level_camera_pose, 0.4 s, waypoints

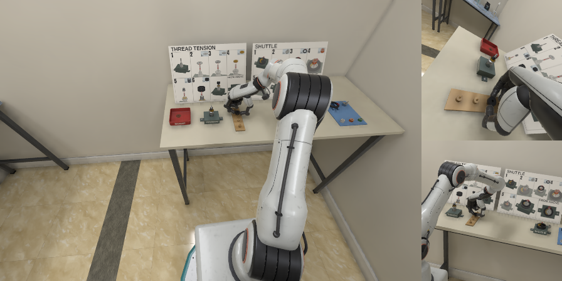R 140 626 713, 0 100 1, -95 0 31, 12, tips 24 39 155, 25 84 157, 9 62 105, -14 57 94, -30 55 85. Camera 642, 0 77 64, 100 0 0
R535656428500600501405500531012t500500500i500500500m500500500r500500500l500500500

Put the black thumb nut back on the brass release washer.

R535654428500600500405500531000t501513496i502491495m500500494r500500496l500500496
